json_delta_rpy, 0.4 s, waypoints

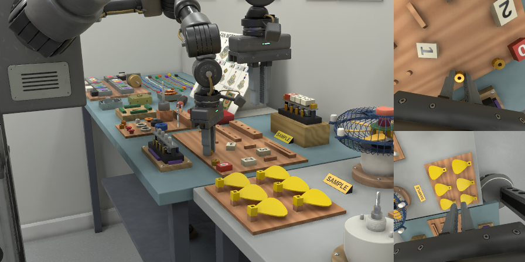R 450 -351 1073, 0 0 -100, -100 -7 0, 8. L 444 -49 874, 0 0 -100, -66 -76 0, 20. Base. Camera 69 -1175 1274, 28 92 -28, 95 -30 -3

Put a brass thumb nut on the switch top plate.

{"right": {"position": {"x": -0.8, "y": -0.2, "z": 0.7}, "rotation": {"roll": -0.4, "pitch": 0.1, "yaw": 0.5}, "grip": 0.08}, "left": {"position": {"x": 0.0, "y": 0.0, "z": 6.0}, "rotation": {"roll": 0.0, "pitch": -0.1, "yaw": 0.0}, "grip": 0.00}}
